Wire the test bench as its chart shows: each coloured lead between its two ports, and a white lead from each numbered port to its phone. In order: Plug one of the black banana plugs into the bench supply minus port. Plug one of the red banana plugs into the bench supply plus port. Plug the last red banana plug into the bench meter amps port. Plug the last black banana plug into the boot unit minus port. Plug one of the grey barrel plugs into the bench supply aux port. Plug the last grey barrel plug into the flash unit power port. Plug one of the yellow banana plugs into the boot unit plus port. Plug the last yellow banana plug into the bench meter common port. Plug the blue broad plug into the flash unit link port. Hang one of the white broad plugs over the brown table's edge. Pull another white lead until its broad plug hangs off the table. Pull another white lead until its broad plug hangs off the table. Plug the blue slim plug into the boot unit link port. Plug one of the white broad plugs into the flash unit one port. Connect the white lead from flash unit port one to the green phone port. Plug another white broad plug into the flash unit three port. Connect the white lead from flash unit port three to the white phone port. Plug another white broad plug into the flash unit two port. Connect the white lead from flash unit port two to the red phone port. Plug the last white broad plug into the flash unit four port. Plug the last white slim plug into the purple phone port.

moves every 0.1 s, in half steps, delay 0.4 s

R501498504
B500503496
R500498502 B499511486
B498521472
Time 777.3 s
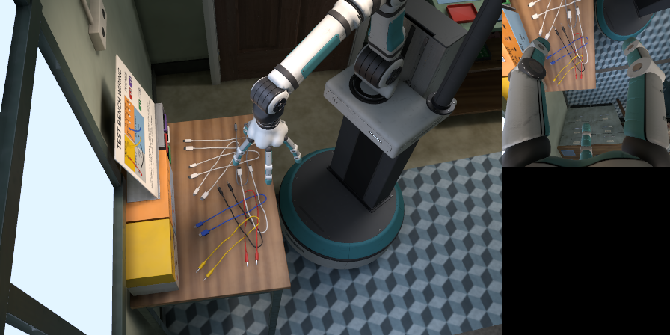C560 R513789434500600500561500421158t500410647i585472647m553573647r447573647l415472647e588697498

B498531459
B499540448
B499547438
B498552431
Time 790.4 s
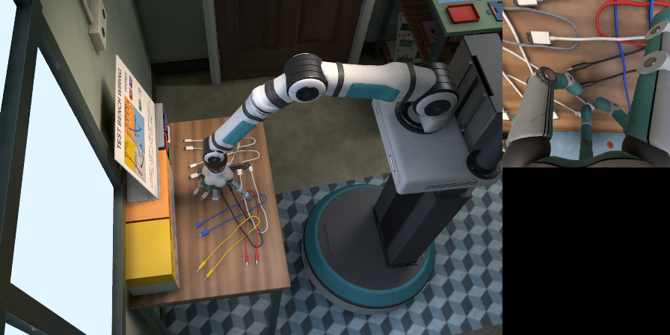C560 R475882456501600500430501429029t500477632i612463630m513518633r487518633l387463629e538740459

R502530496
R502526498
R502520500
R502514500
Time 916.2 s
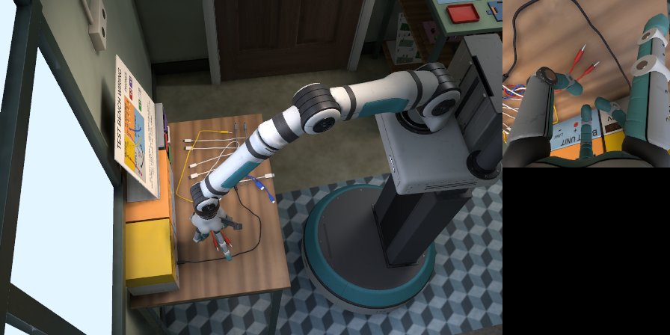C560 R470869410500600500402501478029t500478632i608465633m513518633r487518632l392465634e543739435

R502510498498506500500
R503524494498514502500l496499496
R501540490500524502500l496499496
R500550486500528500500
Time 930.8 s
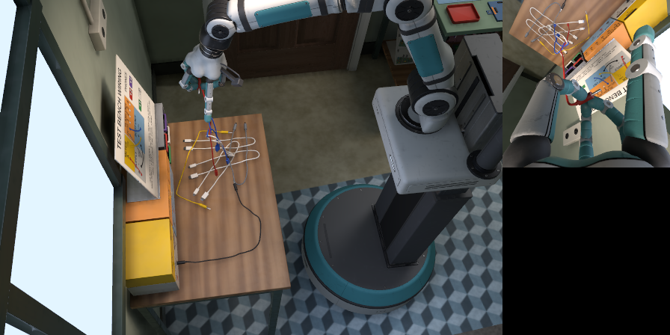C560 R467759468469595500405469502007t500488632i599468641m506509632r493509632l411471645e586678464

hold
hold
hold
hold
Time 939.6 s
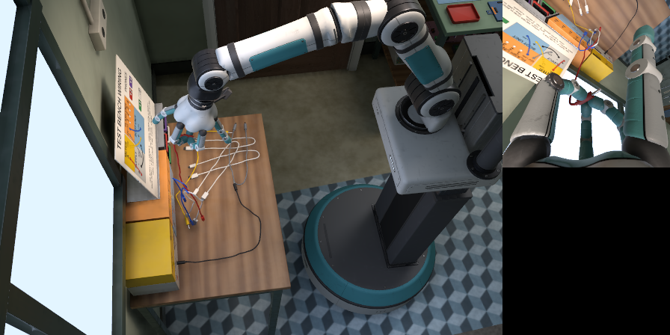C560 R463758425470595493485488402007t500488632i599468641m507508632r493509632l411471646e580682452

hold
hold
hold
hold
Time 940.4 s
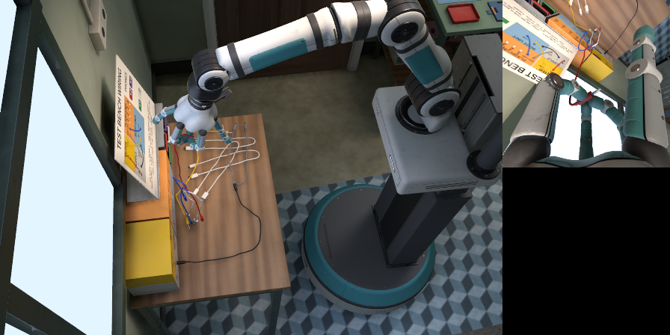C560 R463758425470595493485488402007t500488632i599468641m507508632r493509632l411471646e580682452

hold
hold
hold
hold
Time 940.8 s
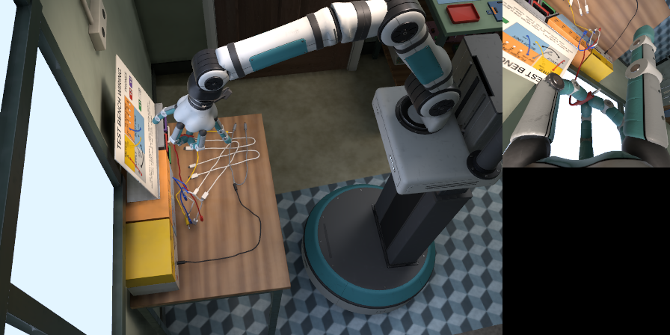C560 R463758425470595493485488402007t500488632i599468641m507508632r493509632l411471646e580682452

hold
hold
hold
hold
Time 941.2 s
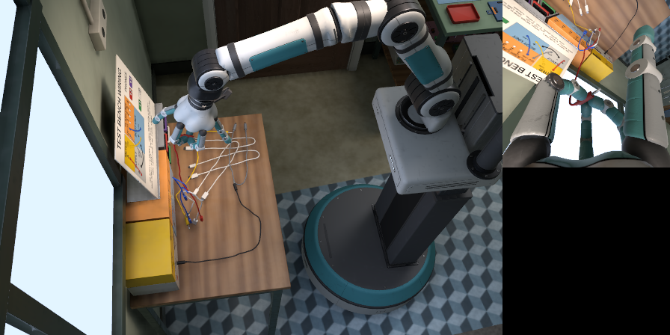C560 R463758425470595493485488402007t500488632i599468641m507508632r493509632l411471646e580682452

hold
hold
hold
hold
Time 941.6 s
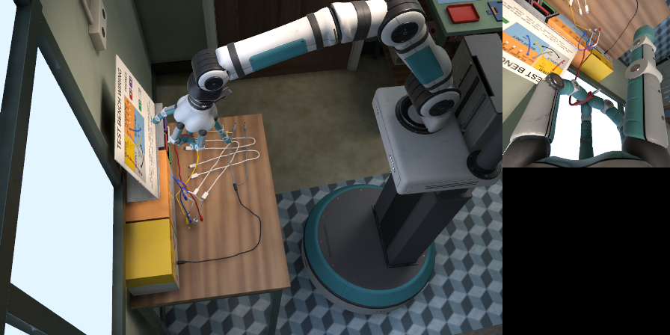C560 R463758425470595493485488402007t500488632i599468641m507508632r493509632l411471646e580682452

hold
hold
hold
hold
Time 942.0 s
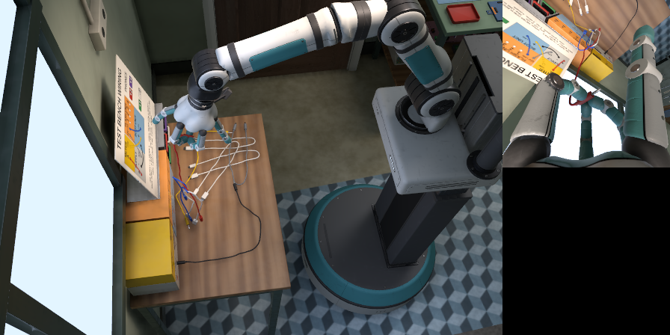C560 R463758425470595493485488402007t500488632i599468641m507508632r493509632l411471646e580682452

hold
hold
hold
hold
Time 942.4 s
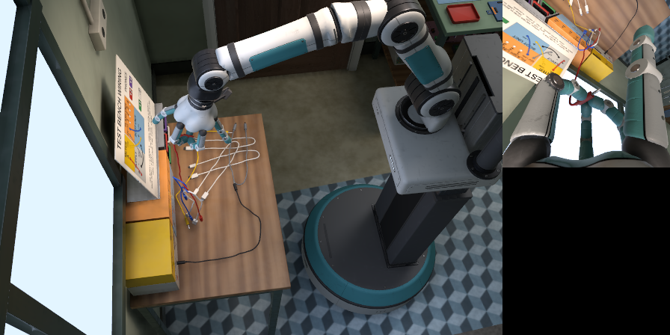C560 R463758425470595493485488402007t500488632i599468641m507508632r493509632l411471646e580682452

hold
Rm497490493r504488490
hold
hold
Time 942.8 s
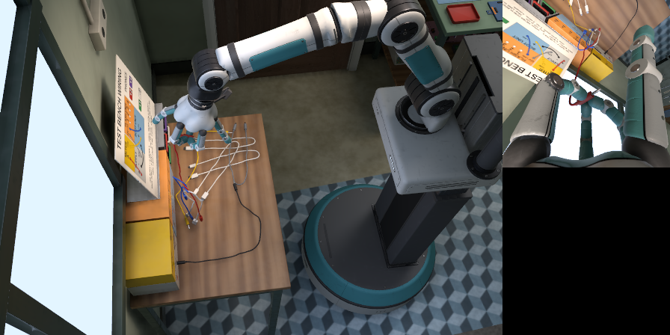C560 R463758425470595493485488402007t500488632i599468641m507508632r493509632l411471646e580682452

R503500504
R508510503
R514524500500500498500
R523538497500500496500
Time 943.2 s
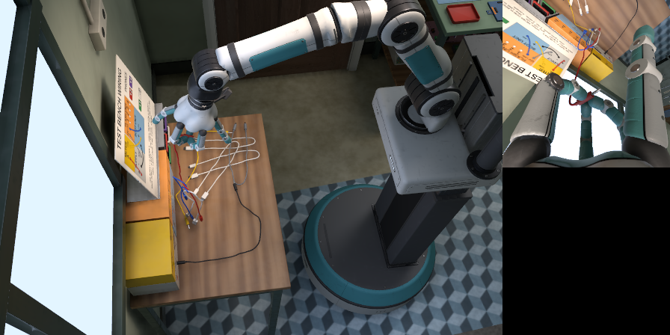C560 R463758425470595493485488402007t500488632i599468641m507508632r493509632l411471646e580682452

R525548497500498496500
R527552497500498496500
R529552498500500496500
R532554498501500494500
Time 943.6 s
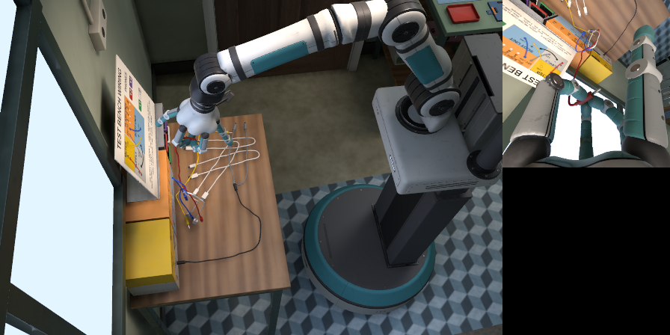C560 R465763425472596494485489402007t500488632i599468641m507508632r493509632l411471646e580682452

R537556497501498494500
R543562495501498492500
R547564494501500490500
R547566494501500490500
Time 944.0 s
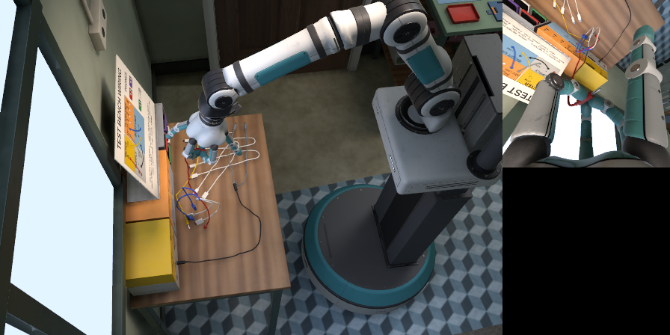C560 R471775424475597494485490402007t500488632i599468641m507508632r493509632l411471646e581682452

R547564494503500492500
R547564494501500492500
R549564492501500492500
R551564492501500492500
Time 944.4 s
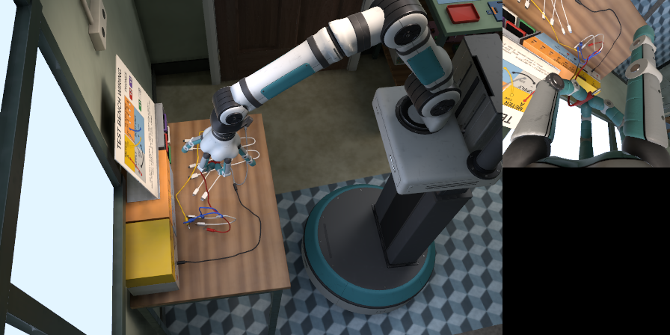C560 R481790422482598495485492401007t500488632i599468641m507508632r493509632l411471646e580683450

R553564493501500492500
R555566493501500492500
R557566493501500492500
R558568491501502492500
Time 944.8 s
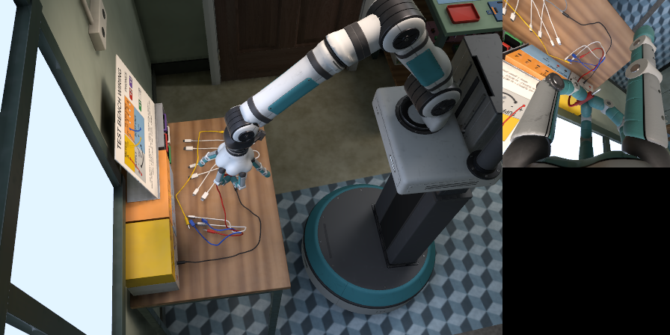C560 R490802420487599496485494401007t500488632i599468641m507508632r493509632l411471646e579683449

R560568491503502494500
R560566491503500494500
R560566491501498494500
R560564491501498494500
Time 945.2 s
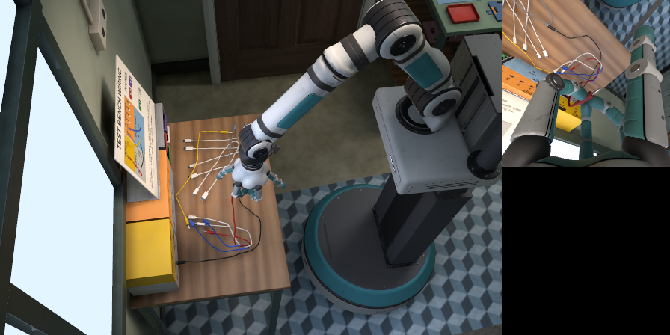C560 R503819418493600498484497401007t500488632i599468641m507508632r493509632l411471646e576686445

R557562493
R545548494500500496500
R531530496
R516514500
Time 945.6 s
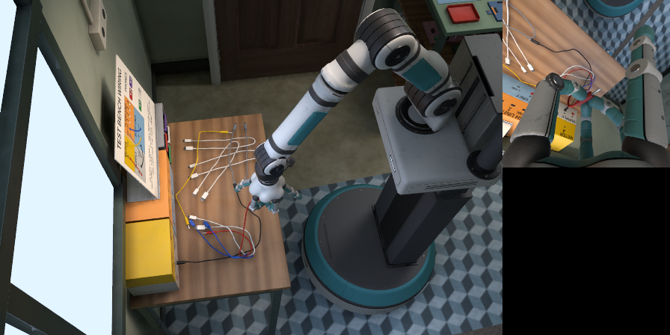C560 R514833416497600499484499401007t500488632i599468641m507508632r493509632l411471646e574688442

hold
hold
hold
hold
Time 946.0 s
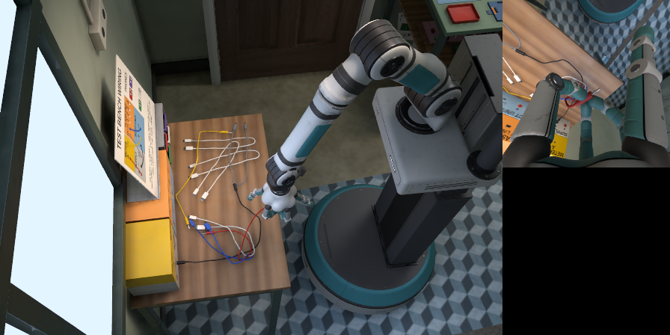C560 R523842415500600500484500401007t500488632i599468641m507508632r493509632l411471646e571692438

Rm496490492
R502500502
R510510501498500502500
R520526502497498506500
R534554504495496511500
R548580504494494515500
R560598503492492519500
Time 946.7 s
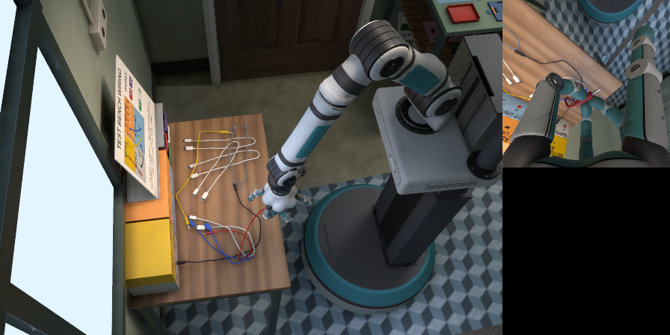C560 R523843415499600499484499401007t500488632i599468641m507508632r493509632l411471646e571692437

R562602504491490521500
R556590505497488522500
R548576504503486521500
R544570503507484521500
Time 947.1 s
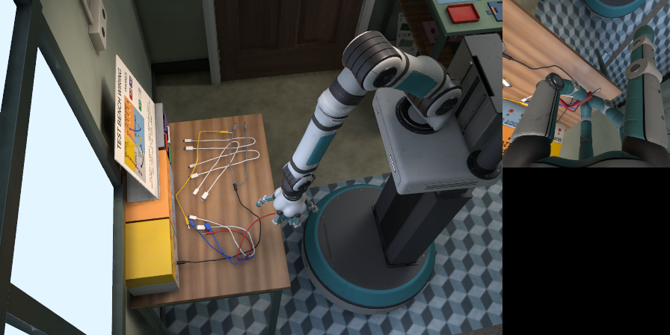C560 R531857415491599496488495401007t500488632i599468641m507508632r493509632l411471646e568697434

R540574503511484528500
R534576502512486534500
R526574503507490537500
R516568502503494541500
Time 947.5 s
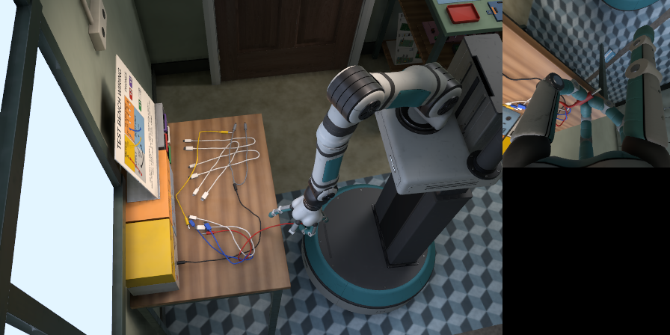C560 R543878415475597494500494400007t500488632i599468641m507508632r493509632l411471646e560716420

R508562503499498542500
R504558502495498542500
R502544502496498534500
R502526502497498522500
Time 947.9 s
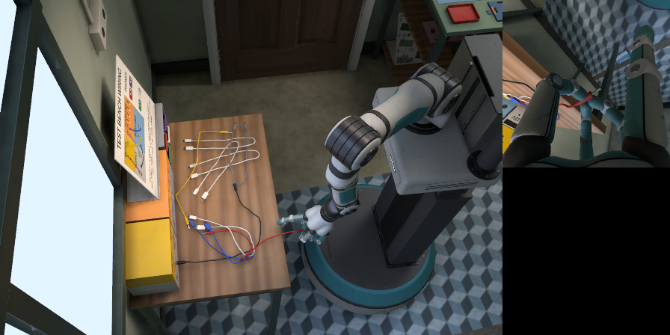C560 R547892416454588496509501400007t500488632i599468641m507508632r493509632l411471646e561734406

R502510500497498512500
hold
hold
hold
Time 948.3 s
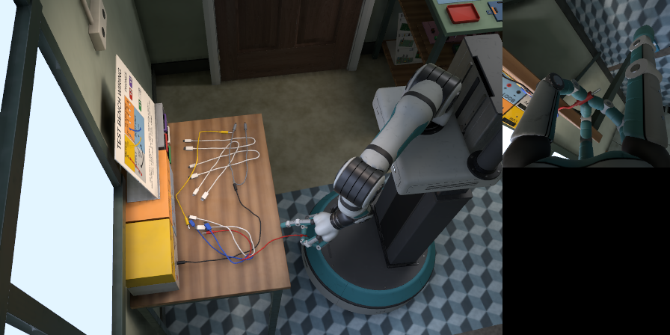C560 R547903416432573494510501401007t500488632i599468641m507508632r493509632l411471646e568760395

hold
hold
R500500500
hold
hold
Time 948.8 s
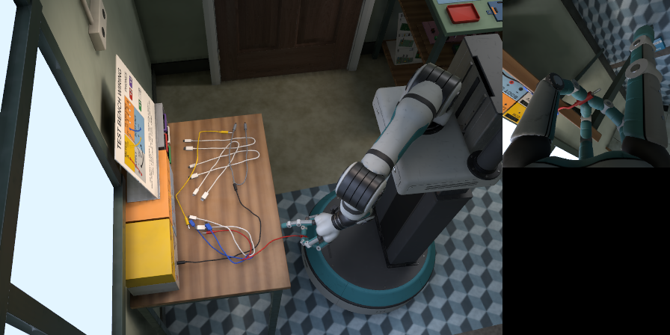C560 R547904416430571492511500401007t500488632i599468641m507508632r493509632l411471646e569764394

hold
Rt500509493i500500499m497492495r503491494
Rt500494507i497501502m505503506r495502505
Rt500463519i492502504m522529519r480525519l502500501
Rt500438518i490503504m538552518r465548518l503501501
Rt500439509i492502503m539557509r460558509
Rt500455497i497501500m524536499r474539500
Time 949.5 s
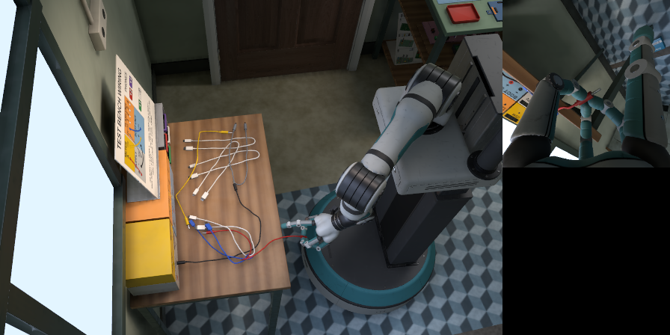C560 R547904415430571492511500401008t500487633i597469642m507509633r493509633l411471646e569764394

Rt500476494i502500498m515522494r484524494
Ri504499497m507510496r493510496
Ri504499496
hold
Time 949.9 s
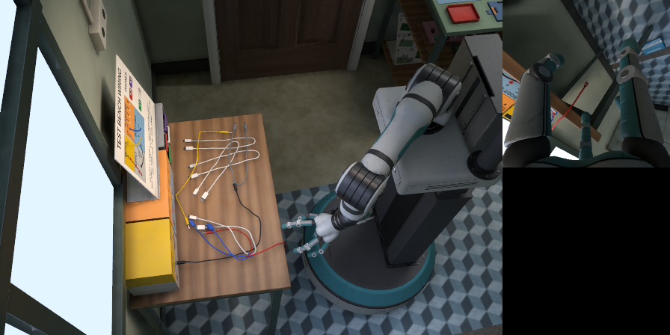C560 R547904415430571492511500401140t500422650i583473649m546563651r454563650l414472647e569764394

hold
Ri502499498
hold
hold
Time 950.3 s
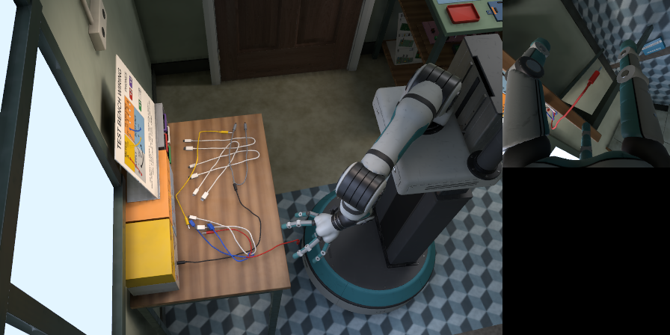C560 R547904415430571492511500401158t500410646i583473649m553572647r448572647l415472647e569764394

hold
hold
hold
hold
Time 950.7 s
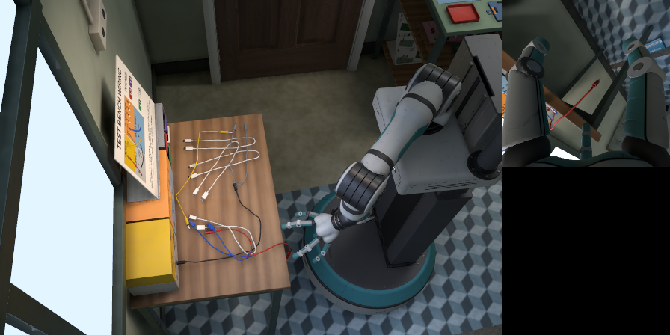C560 R547904415430571492511500401158t500410646i586472646m553573647r447572647l415472647e569764394

hold
hold
hold
hold
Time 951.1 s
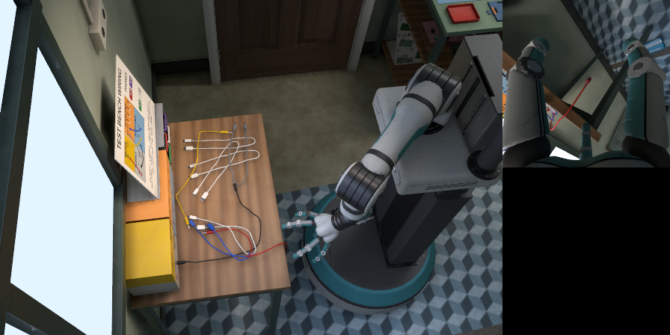C560 R547904415430571492511500401158t500410646i586472646m553573647r447572647l415472647e569764394

hold
hold
hold
hold
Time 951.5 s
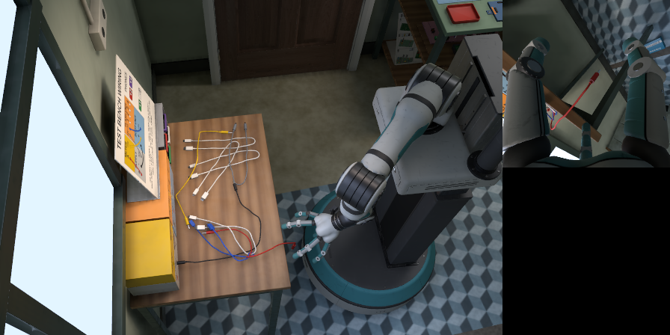C560 R547904415430571492511500401158t500410646i586472646m553573647r447572647l415472647e569764394

hold
hold
hold
hold
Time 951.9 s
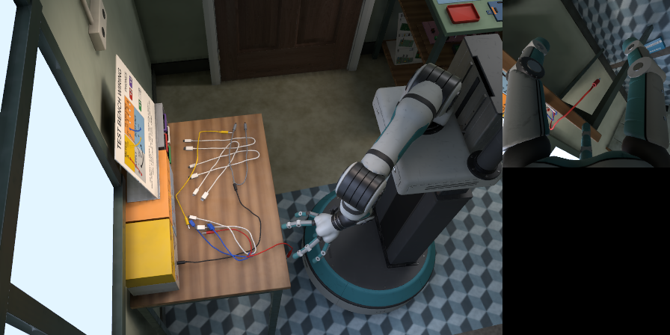C560 R547904415430571492511500401158t500410646i586472646m553573647r447572647l415472647e569764394

hold
hold
hold
hold
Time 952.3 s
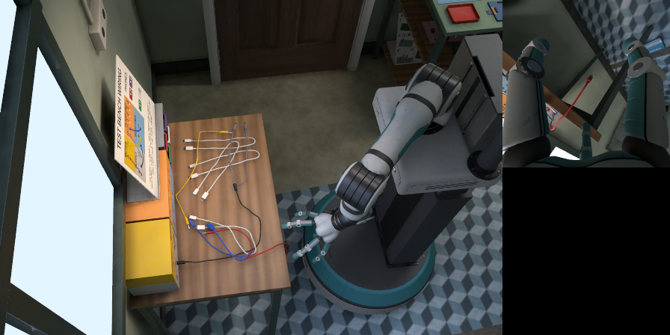C560 R547904415430571492511500401158t500410646i586472646m553573647r447572647l415472647e569764394

hold
hold
hold
hold
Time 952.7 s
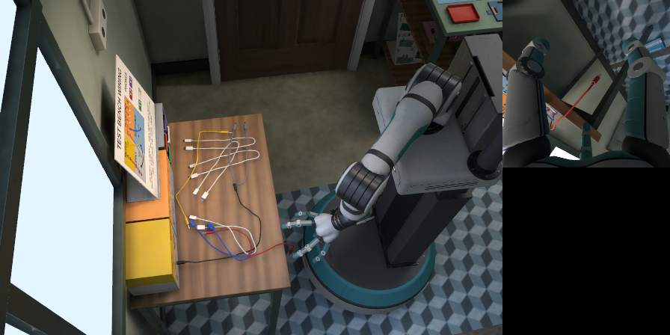C560 R547904415430571492511500401158t500410646i586472646m553573647r447572647l415472647e569764394

hold
hold
hold
hold
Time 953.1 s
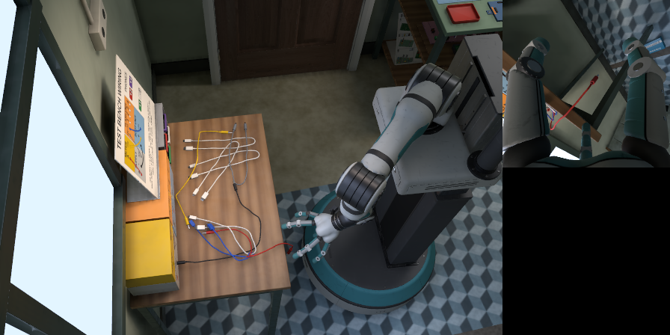C560 R547904415430571492511500401158t500410646i586472646m553573647r447572647l415472647e569764394

hold
Rt500503500i498501500m499499500r501499500l502501500
Rt500506500i495502500m497496500r503496500l505502500
Rt500509500i492503500m495493500r505493500l508502500
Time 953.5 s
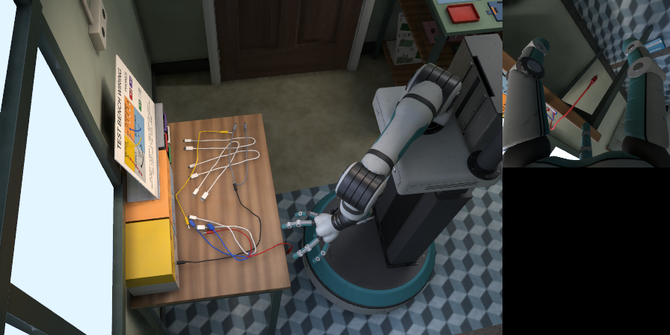C560 R547904415430571492511500401158t500410646i586472646m553573647r447572647l415472647e569764394

Rt500510500i490503500m494492500r506492500l509503500
Rt500510500i490503500m494492499r506491500l510503500
Rt500508500i490503500m494492499r506491500l510503500
Rt500506500i490503500m494492500r507491500l510503500
Rt500505500i489504500m494491500r507491500l511503500
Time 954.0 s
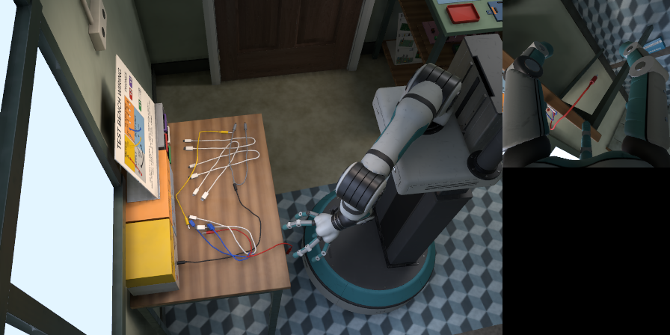C560 R547904415430571492511500401150t500417646i579474647m549567647r451567647l421474647e569764394

Rt500505500i489504500m493491500r507491500l511504500
Rt500507500i489504500m493491500r507491500l511504500
Rt500508500i489503500m493491500r507491500l510504500
Rt500508500i489503500m493490500r507491500l511503500
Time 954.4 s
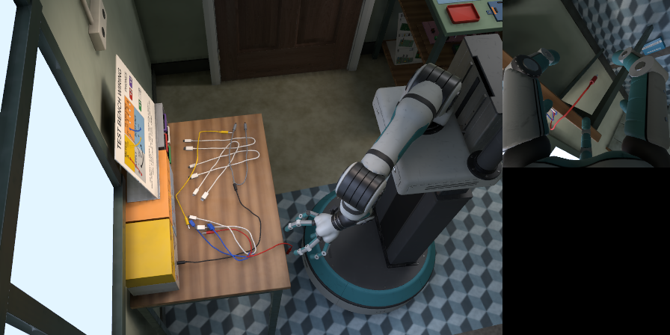C560 R547904415430571492511500401123t500428647i565479647m541556647r460555647l435479647e569764394

Rt500508500i489503500m493490500r507490500l511503500
Rt500509500i489504500m493490500r507490500l511504500
Rt500509500i489504500m493490500r507490500l511504500
Rt500510500i488504500m493490500r507490500l512504500
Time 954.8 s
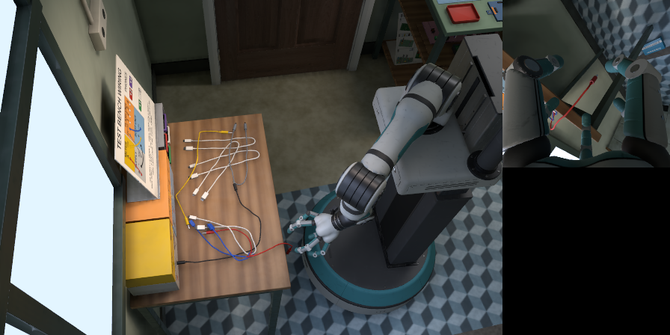C560 R547904415430571492511500401100t500437647i552483647m533545647r468545647l447483647e569764394

Rt500510500i488504500m493490500r507490500l512504500
Rt500511500i488504500m493490500r507490500l512504500
Rt500511500i493502500m494491500r503495500l507502500
Rt500511500i495502500m497495500r504495500l506502500
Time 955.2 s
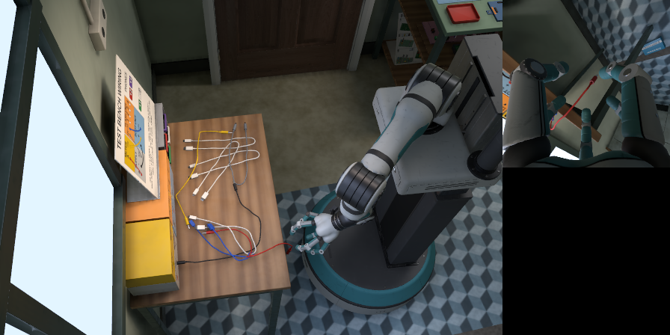C560 R547904415430571492511500401074t500448647i540487647m524534647r476533647l460487647e569764394

Rt500511500i496501500m498497500l504501500
Rt500511500
Rt500506498i489503496m494492496r506491496l511503496
Rt500501500i499500500m499499500r500499500l501500500
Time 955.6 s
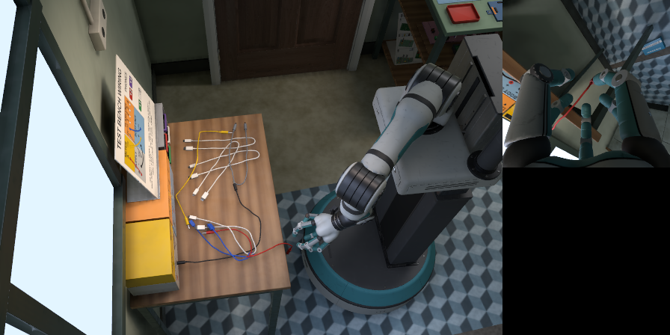C560 R547904415430571492511500401052t500460647i530490647m518524647r482525647l470490647e569764394

Rt500501500i501500500r499501500l499500500
Rt500505499i495502498m497496498r503496498l505502498
Rt500513495i484505492m490487492r510487492l516505492
Rt500501501i502499501m501502501r499502501l498499501
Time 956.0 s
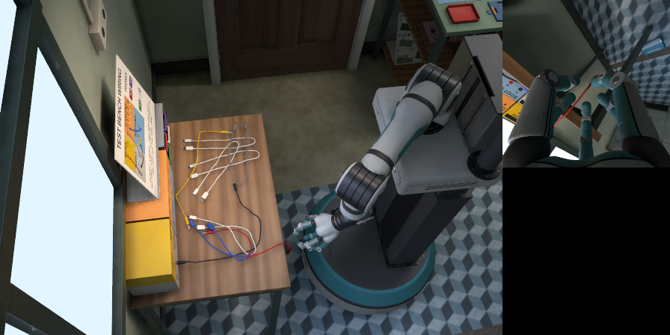C560 R547904415430571492511500401035t500471646i522493645m514519645r486519645l478493645e569764394

Rt500497502r496506503l493498503
hold
hold
hold
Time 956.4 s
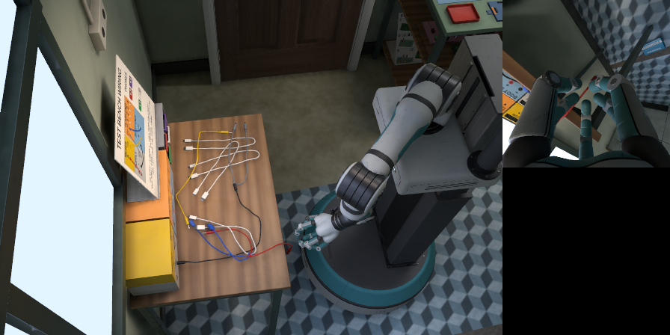C560 R547904415430571492511500401020t500479644i515495642m509513642r491513642l485495642e569764394

Ri501500500m501501500
hold
hold
hold
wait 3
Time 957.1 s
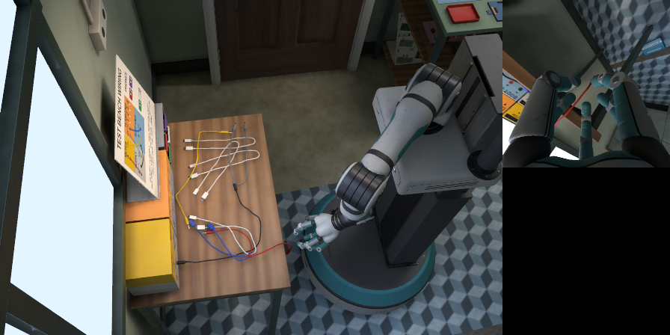C560 R547904415430571492511500401039t500473647i526491647m516523647r484522647l474492647e569764394

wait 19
R500500502
R494508499492504501500
R489518495482510500500
R483526492472514501500
R479530489466514502500
R477532491464514502500
R477532491464514500500
R481528492468512500500
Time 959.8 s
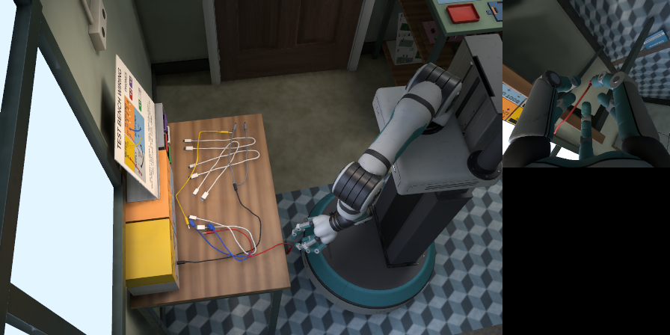C560 R545907414429570489506491401039t500473647i526491647m516523647r484522647l474492647e568766395

R487522494476510501500
R494510497486506500500
hold
hold
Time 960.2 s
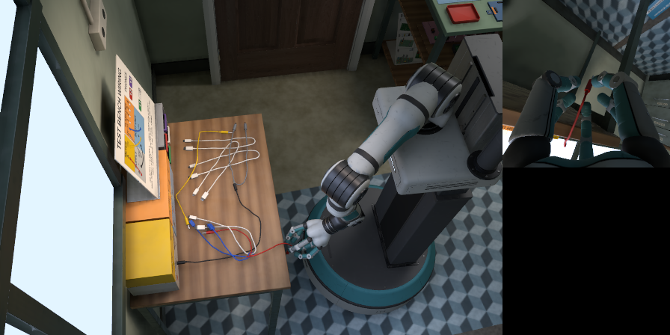C560 R540914411427566479495465406039t500473647i526491647m516523647r484522647l474492647e562775402

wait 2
R496502500t500504500i496501500m498497500r502497500l504501500
R492504497t500505500i495502500m497496500r503495500l505502500
Rt500505500m497496500l506502500
Rt500505500i495502500m496495500r503495500l506502500
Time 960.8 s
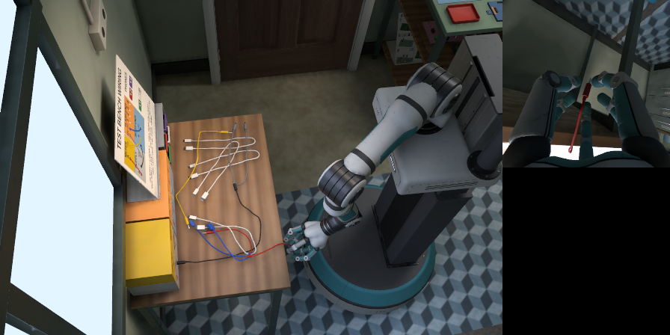C560 R538916411427564476492457410039t500473647i526491647m516523647r484522647l474492647e561780405

Rt500505500i495502500m497495500r504495500l506502500
Rt500505500i495502500m496495500r504495500l506502500
Rt500505500i494502500m496495500r504495500l506502500
Rt500505500i494502500m496495500r504495500l506502500
